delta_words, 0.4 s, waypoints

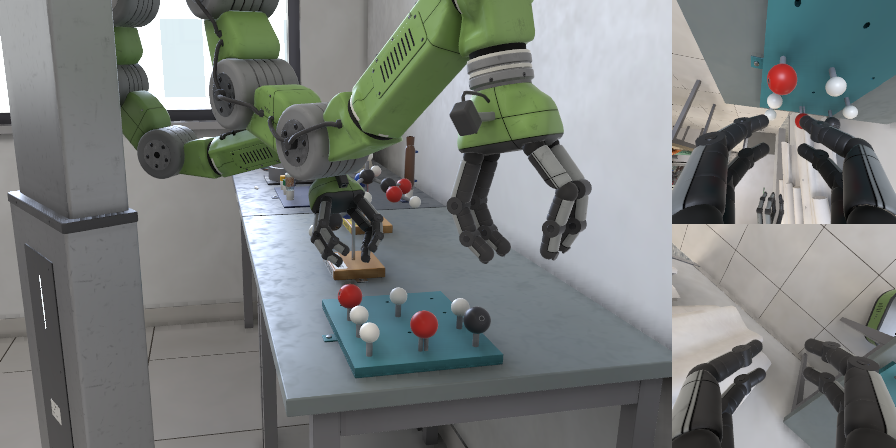R 179 178 601, 15 97 -19, -77 24 59, 46, tips 18 -31 147, 18 31 146, -18 30 146, -18 -30 146. L 30 320 1033, 28 70 -66, 92 1 40, 33, tips 18 25 147, 18 -25 146, -18 -25 146, -18 25 147. Base. Camera 444, 0 26 97, 100 0 0

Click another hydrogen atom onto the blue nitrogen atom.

R right 1t500500500i500501500m500501500r500499500 L down 60 near 40 tipaway 2 cw 3 tipright 1 close 1t500501500i500499500m500500500r500500500 B500500500
